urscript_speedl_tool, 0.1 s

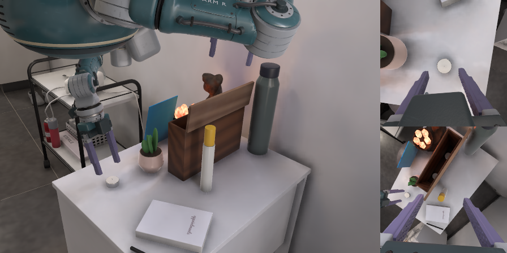R 108 245 809, -8 98 16, 95 12 -27, 80. L -208 561 787, 24 96 -15, -53 0 -85, 60. Camera 622, 2 48 88, 100 -4 0

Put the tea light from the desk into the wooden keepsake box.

speedl(in_tool([0.000, 0.000, 0.000, 0.00, 0.00, 0.00]), a=5) # right
rq_move(0) # right
speedl(in_tool([-0.003, 0.002, 0.087, 0.00, 0.00, 0.00]), a=5) # left
rq_move(64) # left
